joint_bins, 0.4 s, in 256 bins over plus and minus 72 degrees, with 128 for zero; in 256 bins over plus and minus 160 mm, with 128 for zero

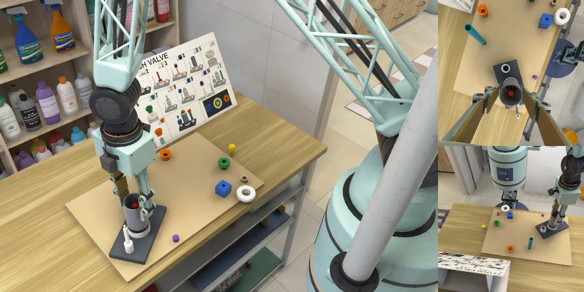R joints -38 40 127 1 12 -63, 499 371 138, 0 0 -100, -98 -19 0, 68. Torso joints 284. Camera -122 676 946, 53 -52 -67, -68 -74 3

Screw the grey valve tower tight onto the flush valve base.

128 128 128 127 128 67 99 128
